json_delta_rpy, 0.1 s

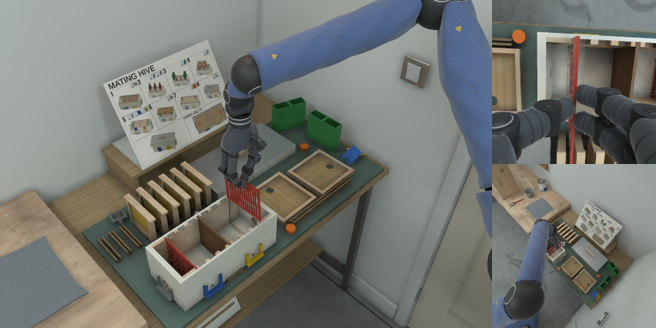R 357 -885 266, 4 8 -100, 97 22 5, 0, tips 0 -10 176, 15 9 178, -15 10 178. Base. Camera 818 -18 1189, -36 -65 -66, -87 49 -1

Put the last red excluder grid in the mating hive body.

{"arm": {"position": {"x": -0.1, "y": 0.9, "z": -2.6}, "rotation": {"roll": -0.8, "pitch": -0.3, "yaw": 0.0}}}
